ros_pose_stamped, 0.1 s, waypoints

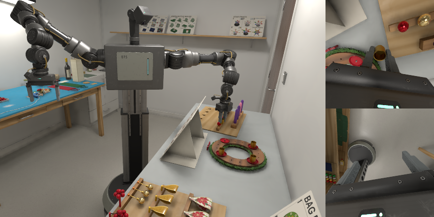R 344 -452 315, 0 0 -100, 0 -100 0, 110. L 235 560 112, 0 0 -100, -39 92 0, 28. Base. Camera 1397 -43 645, -92 16 -35, 16 99 3
right_pose: {position: {x: 0.3444, y: -0.4515, z: 0.3146}, orientation: {x: -1.000, y: 0.000, z: 0.000, w: 0.000}}
right_gripper: {position: 0.1100}
left_pose: {position: {x: 0.2355, y: 0.5599, z: 0.1121}, orientation: {x: 0.201, y: -0.980, z: 0.000, w: 0.002}}
left_gripper: {position: 0.0277}
base: {forward: 0.0000, left: 0.0000, turn_left: 0.000}

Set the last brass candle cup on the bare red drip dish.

right_pose: {position: {x: 0.3453, y: -0.4517, z: 0.3142}, orientation: {x: -1.000, y: 0.000, z: 0.000, w: 0.000}}
left_pose: {position: {x: 0.3142, y: 0.5426, z: 0.1088}, orientation: {x: 0.226, y: -0.974, z: 0.000, w: 0.001}}
left_gripper: {position: 0.0004}
base: {forward: 0.0003, left: 0.0001, turn_left: 0.000}
